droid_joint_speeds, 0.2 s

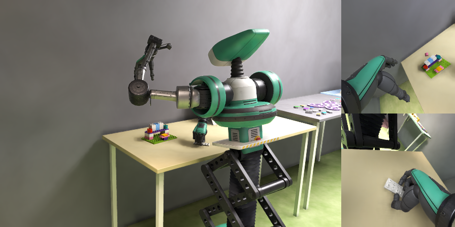R joints 48 37 -58 103 87 -82 -75, 366 -50 744, -1 2 -100, -59 81 2, 16, tips 17 24 106, 18 67 108, 7 43 71, -9 40 62, -21 39 56. L joints 98 60 -45 110 76 -106 41, 488 263 1164, 0 0 -100, -100 0 0, 96, tips 15 12 123, 21 -106 124, 4 -106 125, -13 -107 122, -28 -104 102. Torso joints 202. Base. Camera -1095 1210 1428, 79 -56 -25, -57 -82 2

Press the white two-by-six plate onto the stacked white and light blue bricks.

[0.00, 0.00, 0.00, 0.00, 0.00, 0.00, 0.00, 0.99, 0.001, 0.005, -0.002, 0.001, -0.005, -0.002, 0.000, 0.000, -0.005, -0.002, 0.000, -0.007, 0.002, 0.003, -0.008, 0.00, 0.00, 0.00, 0.00, 0.00, 0.00, 0.00, 0.00, 0.000, 0.000, 0.000, 0.000, 0.000, 0.000, 0.000, 0.000, 0.000, 0.000, 0.000, 0.000, 0.000, 0.000, 0.000, 0.000, 0.000, 0.000, 0.00]
